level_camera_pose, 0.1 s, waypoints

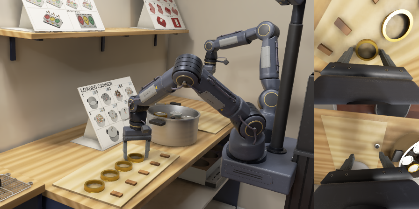R 311 381 1937, 0 100 0, -33 0 -94, 76. L -49 584 1376, 0 100 1, -96 0 -29, 82. Base. Camera 613, 2 25 97, 100 -7 0
R578595734500600500467500406076 L488646594500600501404500471082 B500500500

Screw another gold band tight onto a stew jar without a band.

L488647594500600500404500471082
